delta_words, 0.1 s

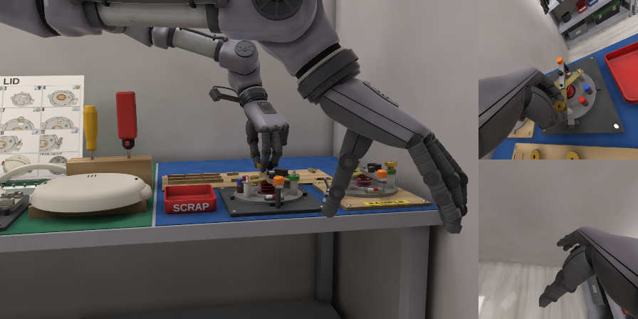R 151 140 492, 0 100 0, 95 0 -30, 96, tips 15 -12 123, 26 105 124, 5 106 125, -16 106 122, -40 102 103. L 47 192 1062, -1 100 1, -50 -1 87, 19, tips 15 -29 124, 22 -63 125, 5 -63 125, -12 -41 58, -27 -38 53. Base. Camera 253, 0 17 99, 100 1 0

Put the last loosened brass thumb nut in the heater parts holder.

R right 0 tipaway 0 L left 1 away 2 ccw 22 tipright 1 close 15t502490497i499507498m500506498r500500500l500500499 B500500500
